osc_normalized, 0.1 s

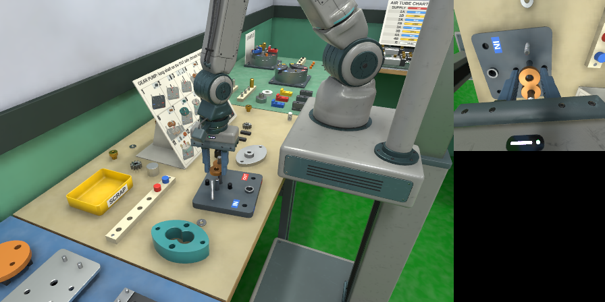R 327 238 90, 0 0 -100, 99 15 0, 35. Base. Camera 33 831 550, 35 -78 -52, -92 -40 0

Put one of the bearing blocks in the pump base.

[0.000, 0.004, -0.012, 0.000, 0.000, 0.000, 0.53, 0.000, 0.000, 0.000]
